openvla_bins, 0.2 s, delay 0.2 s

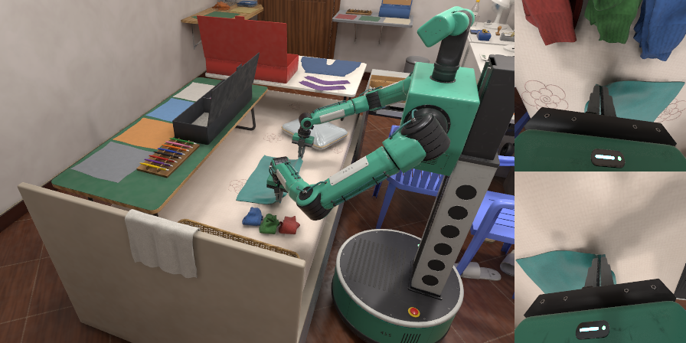R 243 -89 2035, -7 85 52, 93 24 -27, 4. L 103 125 1723, 1 73 69, -93 -24 27, 4. Base. Camera 1150, 0 -82 -57

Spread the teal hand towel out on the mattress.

130 139 135 127 129 126 10 130 139 135 127 130 126 10 128 128 128
